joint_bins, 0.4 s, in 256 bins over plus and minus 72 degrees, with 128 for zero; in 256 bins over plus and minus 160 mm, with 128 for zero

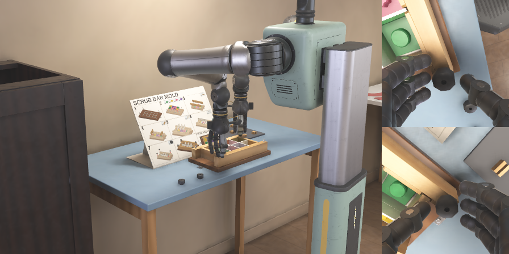R joints 99 46 -128 105 -59 -2 -157, 485 -286 922, 0 -1 -100, 56 -83 1, 35, tips 0 -27 145, 23 24 146, 0 25 147, -23 25 146. L joints 84 12 -108 108 -74 -12 151, 395 9 921, 0 0 -100, -83 56 0, 34, tips 0 27 145, 23 -25 147, 0 -25 147, -23 -24 146. Torso joints 846. Base. Camera -780 1721 1638, 59 -76 -28, -79 -61 -1

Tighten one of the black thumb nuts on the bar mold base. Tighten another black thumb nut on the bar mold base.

128 128 129 128 128 128 131 47 128 132 128 128 124 128 128 123 129 128 124 128 128 128 128 128 128 128 125 45 128 123 128 128 132 128 128 133 128 128 132 128 128 128 128 128
